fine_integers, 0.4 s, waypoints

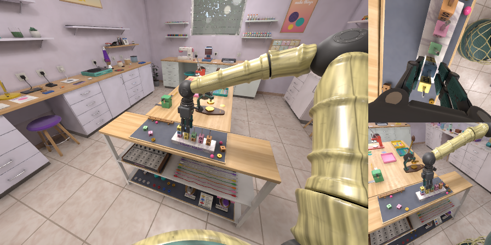R 693 -154 130, -1 0 -100, -84 55 1, 36. Base. Head -12 36. Camera 136 -19 579, 79 -17 -59, -21 -98 0
69278,-15381,13044,14905,-27574,-45,3637,0,0,0,-2095,6268

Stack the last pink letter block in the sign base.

70263,-13508,18469,15993,-26988,-60,4037,1,2,0,-2091,6268
